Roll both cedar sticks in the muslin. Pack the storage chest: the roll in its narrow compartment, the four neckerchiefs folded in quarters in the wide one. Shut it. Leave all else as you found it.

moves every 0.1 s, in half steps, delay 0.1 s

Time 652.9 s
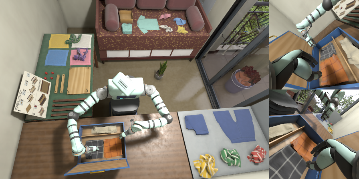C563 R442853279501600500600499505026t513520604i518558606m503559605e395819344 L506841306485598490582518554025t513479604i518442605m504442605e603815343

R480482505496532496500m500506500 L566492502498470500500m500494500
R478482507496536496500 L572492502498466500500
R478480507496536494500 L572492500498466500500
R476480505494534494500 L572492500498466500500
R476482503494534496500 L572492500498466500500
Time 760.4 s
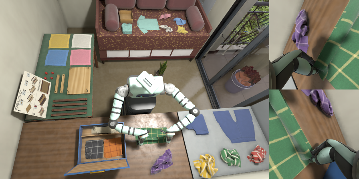C563 R543886303471590531516537408000t512539603i522539605m502540606e480840333 L617885309522590536498463593000t509466605i518459605m504456606e663810358

R497462526508500500500 L499456522508500500500
R496464528506500502500 L499458526508500500500
R498464530506500502500 L498458530506500500500
R498462532506500500500e498476496 L496460532506500500500
R496464532508500500500e496478498 L496462532506500500500
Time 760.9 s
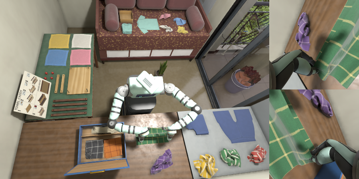C563 R542877310470588537515543411000t512539603i522539605m502540606e479831331 L617874315522588542499457590000t509466605i518459605m504456606e665803361

R496468534508500500500 L496464534506500500500
R496470536506500500500 L498468536506500500500
R496472538506500500500 L496476540508500500500
R496476540508500502500 L496482544508500500500
R494480540508500502500 L495482546508500500500
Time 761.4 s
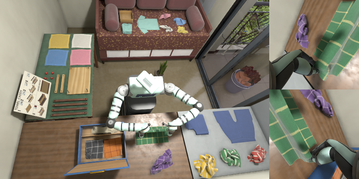C563 R542868320470585542515548414000t512539603i522539605m502540606e477821331 L616865326521585548499452587000t509466605i518459605m504456606e668796366

R496480542508500500500 L497484546508500500500
R496482542508500500500e496488500 L495486546508498500500
R494482542506500500500e496490500 L495490546508498500500
R494488542506500500500 L495498548506500500500
R496494540 L495502548504500500500
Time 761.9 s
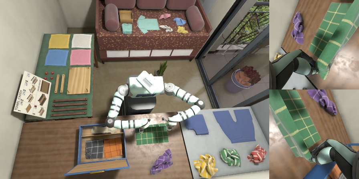C563 R540864332469583547515553417000t512540603i522539605m502540606e475817331 L615862339521582553499446584000t509466605i518459605m504456606e670793370

R496498540504500500500 L495506546504500500500
R496500542 L493512546504500500500
R496502540504500500500 L494516544504500500500
R496502534504500500500 L496516540504500500500
R497502526e500510500 L496518532
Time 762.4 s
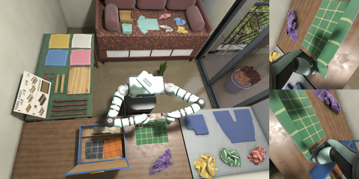C563 R539864343469581550515556419000t512540603i522539605m502540606e475814331 L614866351521581555499444583000t509466605i518459605m504456607e672794371

R497504518502500500500 L497516522
R497504510 L497512514
R498502506 L500510508
hold
hold
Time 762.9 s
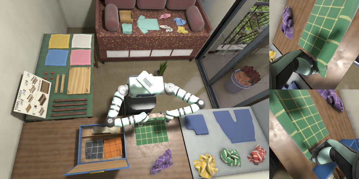C563 R539866346469580551515557419000t512540603i522539605m502540606e475816331 L613870355521580556499443582000t509466605i518459605m504456607e672796371

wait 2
L498498502
R500498498 L498498500
R501496490 L500496492
R501494480498500500500 L501494482
R502492470496500500500 L502494472
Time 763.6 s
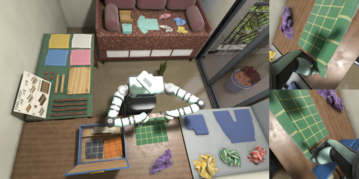C563 R539866344469580551515557419000t512540603i522539605m502540606e475816331 L613870354521580556499443582000t509466605i518459605m504456607e672796370

R502492464496500500500 L502494466
R502494462496500500500 L504496464
R502496464496500500500e500514500 L504498464
R502500464494500500500e502520500 L502500466500500500500
R502504462494500500500 L502502466
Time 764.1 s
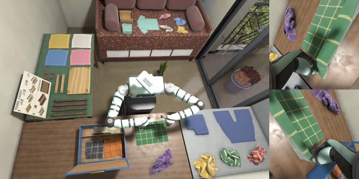C563 R540865333469582548514554417000t512540603i522539605m502540606e475818331 L614870344521580556499443582000t509466605i518459605m504456607e670797368

R502506462494500500500 L502504466500500500500
R502506464494500500500 L502506466
R502506464494500498500 L502506466500500500500
R500508464494500498500 L504506466
R500512466492500500500 L502508468500500500500
